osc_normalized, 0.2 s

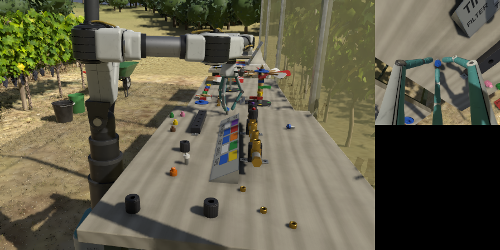R 539 158 33, 0 0 -100, -100 -2 0, 30, tips 0 -21 200, 18 11 199, -19 11 199. Base. Camera 328 -1156 387, 2 95 -31, 100 -2 0

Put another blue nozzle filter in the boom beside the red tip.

[-0.001, 0.003, -0.001, 0.000, 0.000, 0.000, 0.75, 0.000, 0.022, 0.000, -0.018, -0.013, 0.000, 0.022, -0.012, 0.000, 0.000, 0.000, 0.000]
